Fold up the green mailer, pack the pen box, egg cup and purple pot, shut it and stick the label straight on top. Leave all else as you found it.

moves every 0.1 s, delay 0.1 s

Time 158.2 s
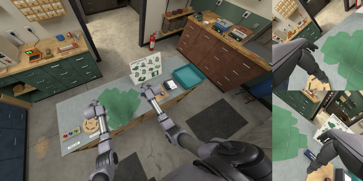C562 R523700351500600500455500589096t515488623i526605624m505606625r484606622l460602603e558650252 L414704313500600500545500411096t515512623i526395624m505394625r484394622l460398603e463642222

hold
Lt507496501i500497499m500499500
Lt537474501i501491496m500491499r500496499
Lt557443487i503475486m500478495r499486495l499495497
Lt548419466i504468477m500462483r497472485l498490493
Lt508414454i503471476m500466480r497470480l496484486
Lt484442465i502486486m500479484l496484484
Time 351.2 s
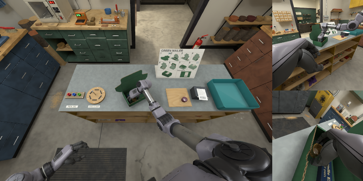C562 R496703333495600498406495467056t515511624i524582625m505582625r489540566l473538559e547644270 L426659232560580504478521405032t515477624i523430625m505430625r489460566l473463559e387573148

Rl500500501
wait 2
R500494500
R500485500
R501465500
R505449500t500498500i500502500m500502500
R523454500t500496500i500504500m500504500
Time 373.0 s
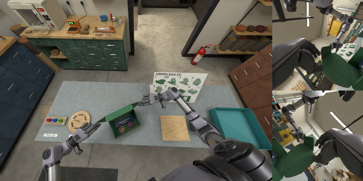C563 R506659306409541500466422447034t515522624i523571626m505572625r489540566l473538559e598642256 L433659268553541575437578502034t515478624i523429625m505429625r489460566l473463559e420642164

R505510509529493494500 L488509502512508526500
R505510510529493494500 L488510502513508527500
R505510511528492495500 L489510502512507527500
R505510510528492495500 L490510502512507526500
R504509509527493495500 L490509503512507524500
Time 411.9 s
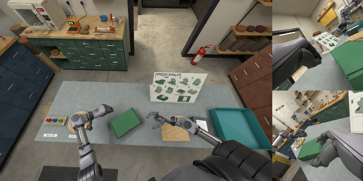C563 R525671274415533459461513591063t515510624i524587626m505589625r489540566l473538560e629619219 L447677295557578527434562458000t515458624i521448626m505450625r488459561l473461555e440648204

Rt500511500i499491500m500490500 L480468483495505513500t500497499i500502499
R501500501500500500500t500509500i499490500m500489500 L477485509498498511500t500511502i501489503m500487503r500500501l500500501
Rt500502500i499494500m500489500 L471503537502490510500t499536503i503470504m500467505r500501503l500501503
Rt500502500i499494500m500495500 L469512549504487509500t500551499i505451499m500450501r500501505l500501504
Rt500499500i500498500m500499500 L468513552505486509500t501541496m500463498
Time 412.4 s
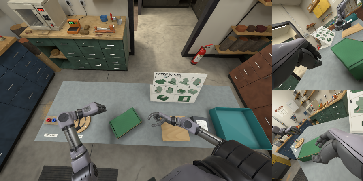C563 R525671274415533459461513591035t515522625i523573626m505572625r489540566l473538560e629619219 L432669299537589526425546452040t514481627i523426630m505427630r489460563l473462557e436644212

Rt501508499i500494499m500497499r500500499l500500499 L468513552505486510500t501522496i502478495m500476496l500500502
Rt500501500i500498500m500498500r500499500l500499500 L471512548505487510500
R500500500t500504499i500497499m500498499r500499500 L482508529504492507500
Rt499498500i500501500m500499500r500500501 L494503510m500499499
L500502501
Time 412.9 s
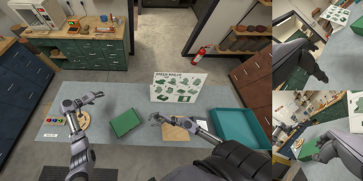C563 R525671274415533459461513591027t515526624i522568625m505569625r489539566l473537560e629620219 L418675321519591538429539441096t515512623i526398625m505394626r489460566l473462560e434637224

Rl500501500 L501501501500499500500
hold
L500500500
hold
Rm500501500
Lt504498501i501495498
Lt531479502i501488495m500493499r500501505l500500501
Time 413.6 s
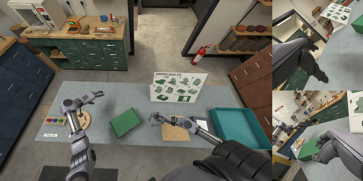C563 R525671274415533459461513591030t515524624i522569625m505569625r489540567l473538560e629619219 L418675321518591538430539440096t515512623i526398625m505394625r489460566l473462560e434637224

Lt555449491i503472485m500479496r500494530l501502512
Lt553422470i504465476m500469490r497456553l497481538
Lt517413455i503472478m500470485r493411535l488438538
Lt485434461m500476483r492408500l484422513
Lr495445481l487439486
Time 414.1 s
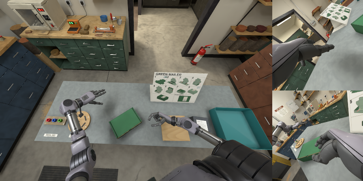C563 R525671274415533459461513591030t515524624i522569625m505570625r489540567l473538560e629619219 L418675321518591538430539440045t578419587i530361602m505358612r484393621l465422605e434637224

Lt491492496i500500499m500497497l496481490
Lt496503506i499506506m500523515r500500499l499497497
Lt493510513i498513512m500573519r504544518l503515510
Lt483515516i497525518m500602481r508591499l512557508
Lt476517512m500578444r507591454l516577476
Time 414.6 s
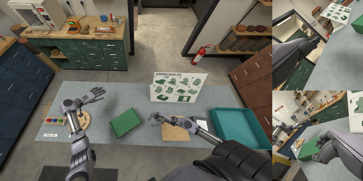C563 R525671274415533459461513591030t515524624i522569625m505570625r489540567l473538560e629619219 L418675321518591538430539440005t555406586i529368609m505404626r484390619l460395598e434637224

Lt481512506i499513507m500533448r503550439l511557455
Lt491506501i499508504
Lt497503502m500500493l500501482
Lt498502502m500499494r500500497l500499493
B498501499
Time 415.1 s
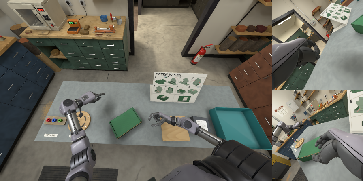C563 R525671274415533459461513591030t515524624i522569625m505570625r489540567l473538560e629619219 L418675321518591538430539440000t534421595i526389621m505460567r489462560l473465557e434637224

Lt499500499m500500498 B491505495
B480511489
B469516483
B460521478
B453525474
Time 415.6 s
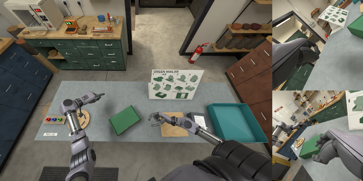C564 R529671269415533459461513591030t515524624i522569625m505570625r489540567l473538560e633619211 L422675317518591538430539440000t532422595i526390622m505460564r489463559l473464555e438637218

B448528471
B445530470
L500500500 B444530469
B445530469
B449528471
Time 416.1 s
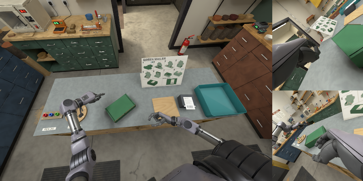C562 R527672266414533461463513592030t515524624i522569625m505570625r489540567l473538560e630620204 L421676316519591537428539442000t532422595i526390622m505460564r489463559l473464555e435638216

B455525474
B463520479
B471515484
B481509490
B492504496
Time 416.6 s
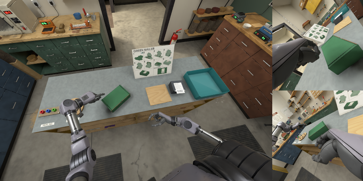C562 R530671273415533460462513591030t515524624i522569625m505570625r489540567l473538560e633619216 L423675321519591538429539441000t532422595i526390622m505460564r489463559l473464555e439637224

hold
hold
hold
hold
hold
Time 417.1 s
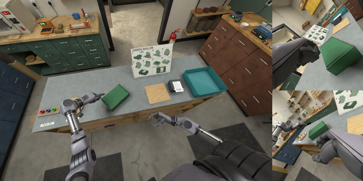C562 R526668275415533458461513591030t515524624i522569625m505570625r489540567l473538560e630616221 L419672322518591538430539440000t532422595i526390622m505460564r489463559l473464555e435634225

hold
R514508506488501497500
R529515512476502494500
R538514518473504492500
R539512519473506492500
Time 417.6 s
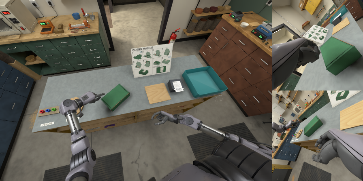C562 R537672280416527453466541585030t515524624i522569625m505570625r489540567l473538560e638606235 L419672323518591538430539440000t532422595i526390622m505460564r489463559l473464555e435634225

R541511521473508493500
R543508524474509493500
R545505528475511493500
R546503530476513494500
R547502532477514495500
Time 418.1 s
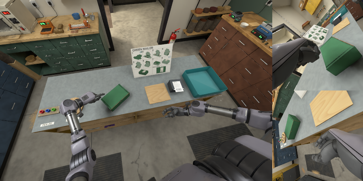C562 R561676294410516460488580558030t515524624i522569625m505570625r489540567l473538560e641584263 L419672322518591538430539440000t532422595i526390622m505460564r489463559l473464555e435634225

R546501532478515496500
R545501532480516497500
R545501533481517497500
R543500533483517498500
R544499534484518499500
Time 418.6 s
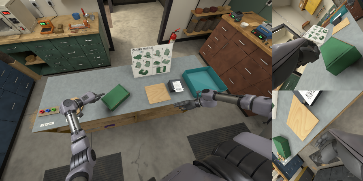C562 R585676314402511485507597525030t515524624i522569625m505570625r489540567l473538560e639579269 L419672323518591538430539440000t532422595i526390622m505460564r489463559l473464555e435634225

R544499534485518500500
R543498534486519501500
R543496534487520502500
R543494533489520503500
R543492532490520504500
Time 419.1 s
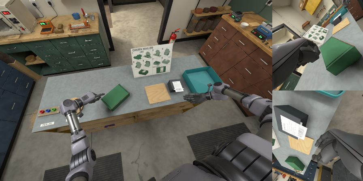C562 R610674334402508519508600496030t515524624i522569625m505570625r489540567l473538560e638589267 L419672323518591538430539440000t532422595i526390622m505460564r489463559l473464555e435634225

R540490530491519505500
R524493518495512503500
R507498506
hold
R500501500500500500500
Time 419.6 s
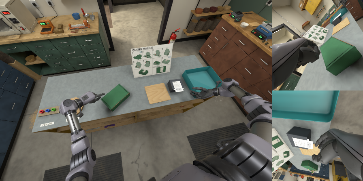C562 R621671343407507535502599486030t515524624i522569625m505570625r489540567l473538560e636594269 L419672322518591538430539440000t532422595i526390622m505460564r489463559l473464555e435634225

R500500500
R498501500
R487508498
R475517495t500501500i500499500m500499500
R473526496t501503500i500498500r500500499
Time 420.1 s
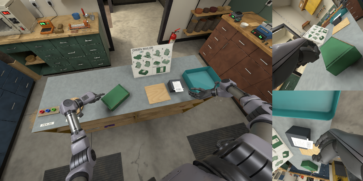C562 R615675342407507535502599486030t515525624i522569625m505570625r489540567l473538560e636595267 L419672323518591538430539440000t532422595i526390622m505460564r489463559l473464555e435634225

R478529500t501509498i500495499m500496499r500500498l500500498
R480526508t500502500i500497500m500498500r500500499l500499500
R482521516t500502500i500496500m500496500r500500501l500500501
R485513518t500500501i500497500m500497501r500500501l500500501
R490505516t500502500i500497500m500496500
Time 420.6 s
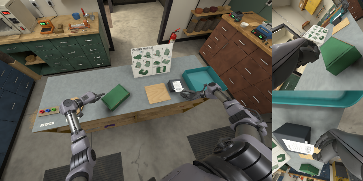C562 R605687347407506535501599486020t515530624i522563625m505565625r489540566l473538560e626611269 L419672323518591538430539440000t532422595i526390622m505460564r489463559l473464555e435634225

R496501509t499500500i500499500m500499500
Rt501512497i499494499m500494498r500500498l500500498
Rt500499500i500499500m500499500r500501500l500500499
Rt500501501i500499501m500498501r500500501l500500501
Rt499499502i500497501m500497501r500500501l500500501
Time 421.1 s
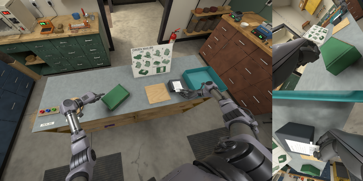C562 R604687349407507535502599486013t515533624i522560625m505561625r489540566l473538559e624612270 L419672323518591538430539440000t532422595i526390622m505460564r489463559l473464555e435634225

Rt500502501m500496500
Rt500505500i499493500m500495500
Rt500506500i499494500m500495500
Rt500505500i500495499m500495500
Rt500505500m500495500
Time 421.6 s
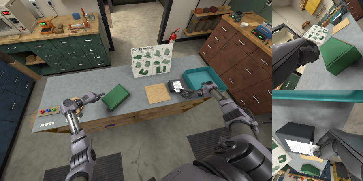C562 R604687349407507535502599486000t515539625i521552626m505554625r489540566l473538559e624612270 L419672323518591538430539440000t532422595i526390622m505460564r489463559l473464555e435634225

Rt501508497i500494498m500497498
Rt503521491i499489496m500492495r500500497l500500498
Rt504532483i499483492m500486491
Rt505533482i499482491m500486491r500500497l500500497
Ri498481491m500485491r500500497
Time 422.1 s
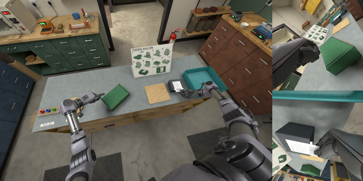C562 R603687349407507535502599486000t514541624i521550625m505552624r489540563l473538557e624612270 L419672323518591538430539440000t532422595i526390622m505460564r489463559l473464555e435634225

Rr500500497l500500498
Rr500500497l500500498
Rr500501497l500500498
hold
Rr500501498l500501498
R501500500
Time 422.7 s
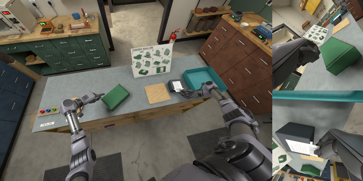C562 R604687349407507535502599486000t514541624i521550625m505552624r488541557l473538553e624612270 L419672323518591538430539440000t532422595i526390622m505460564r489463559l473464555e435634225

Rr500501498l500501498
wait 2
R501494502r500501499l500501499
R501486504
R501477507
R500470510
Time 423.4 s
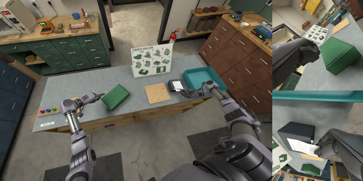C562 R604684350407507535502599486000t514542624i521550625m505552624r488543555l472540551e628608270 L419672322518591538430539440000t532422595i526390622m505460564r489463559l473464555e435634225

R499466510
R495469508500499501500
R477481502500496500500
R458493496500493499500
R450499493499491499500
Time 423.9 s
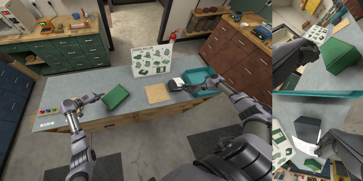C562 R597670354405507532503599486000t514542624i521550625m505552624r488543555l472540551e633598270 L419672323518591538430539440000t532422595i526390622m505460564r489463559l473464555e435634225

R450499493499491499500
R450498494499492498500
R449499494499492498500
R450499494499491499500
R450499494500491499500
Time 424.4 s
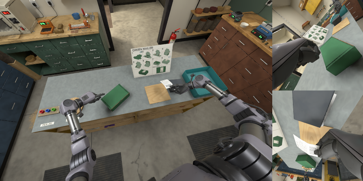C562 R569669349402511516508599485000t514542624i521550625m505552624r488543555l472540551e627609269 L419672323518591538430539440000t532422595i526390622m505460564r489463559l473464555e435634225

R448499494500491498500
R448499493499492498500
R449499493499492498500t507532483m500486492
R450499494499492499500
R450499494499491499500
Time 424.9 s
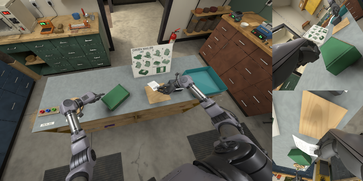C562 R541669345401514499514598486000t514542624i521550625m505552624r488543555l472540551e608628270 L419672323518591538430539440000t532422595i526390622m505460564r489463559l473464555e435634225

R450499494499491498500
R450499494499492498500
R449499493499492498500
R449499493499491498500
R448499494500491499500
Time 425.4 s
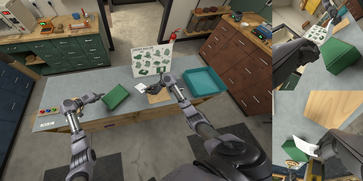C562 R513668340403517483520597487000t515542624i521550625m505552624r488543555l472540551e578640273 L419672322518591538430539440000t532422595i526390622m505460564r489463559l473464555e435634225

R448499494500492499500
R448499493499492498500
R449499493499491498500
R449499494499491498500
R448499494499492498500
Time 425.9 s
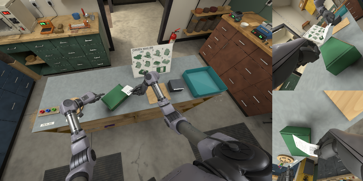C562 R485668336408519466524596489000t515542624i521550625m505552624r488543555l472540551e547638276 L419672323518591538430539440000t532422595i526390622m505460564r489463559l473464555e435634225

R449499493500492498500i498480490
R450499493500492498500
R453499494499492498500
R472499497
R490500499
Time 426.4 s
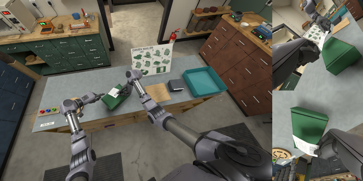C562 R458667332415521452528596491000t515542624i521550625m505551624r488543555l472540551e525627281 L419672323518591538430539440000t532422595i526390622m505460564r489463559l473464555e435634225

R501501499
hold
R501501500500501499500
R503506499497506497500
R505512498494511494500 L501502501
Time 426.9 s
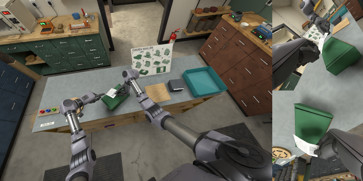C562 R458668332414522454530595491000t515542624i521550625m505551624r488543555l472540551e525628280 L419672323518591538430539440000t532422595i526390622m505460564r489463559l473464555e435634225

R505520498492512492500 L505512506
R503525499491509491500 L510522512499499499500
R502525500491505491500 L513526515498499499500
R501520501493502493500 L512524514499499499500
R501512500497500496500 L507514508
